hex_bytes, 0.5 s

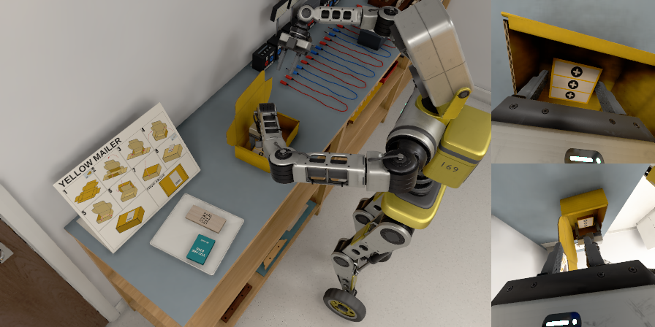R 147 971 1164, -34 75 -57, 86 0 -51, 40. L 69 1165 929, 0 100 0, -86 0 51, 90. Base. Camera 1184, 0 80 60, 100 0 0

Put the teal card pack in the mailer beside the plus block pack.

800800800800800800A1D8C67EA3F08008008002FB800800800
